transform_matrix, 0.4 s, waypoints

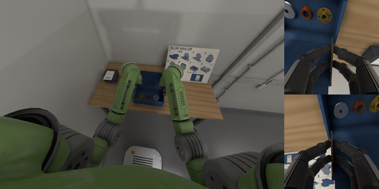R 561 -92 1044, 48 -3 -88, 12 99 4, 0, tips 18 -6 147, 18 7 146, -18 7 146, -18 -6 145. L 561 118 1044, 49 1 -87, -11 99 -4, 0, tips 18 7 146, 18 -6 146, -18 -6 146, -18 7 146. Base. Head 8 56. Camera 100 10 1577, 55 8 -83, 14 -99 0
right matrix: -0.870 0.122 0.478 0.561 0.124 0.992 -0.027 -0.092 -0.478 0.036 -0.878 1.044; gripper: 0.000; thumb: 0.018 -0.006 0.147; index: 0.018 0.007 0.146; middle: -0.018 0.007 0.146; ring: -0.018 -0.006 0.145
left matrix: -0.867 -0.106 0.486 0.561 -0.113 0.993 0.014 0.118 -0.485 -0.043 -0.874 1.044; gripper: 0.000; thumb: 0.018 0.007 0.146; index: 0.018 -0.006 0.146; middle: -0.018 -0.006 0.146; ring: -0.018 0.007 0.146
base: 0.000 0.000 0.000
head: 0.141 0.976

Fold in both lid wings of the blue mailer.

right matrix: -0.699 0.082 0.711 0.536 0.095 0.995 -0.022 -0.093 -0.709 0.052 -0.703 1.014; gripper: 0.001; thumb: 0.018 0.013 0.137; index: 0.018 -0.019 0.132; middle: -0.018 -0.017 0.132; ring: -0.018 0.016 0.132
left matrix: -0.698 -0.072 0.712 0.537 -0.085 0.996 0.017 0.120 -0.711 -0.049 -0.702 1.015; thumb: 0.018 -0.010 0.137; index: 0.018 0.019 0.132; middle: -0.018 0.019 0.131; ring: -0.018 -0.019 0.131
head: 0.135 0.977
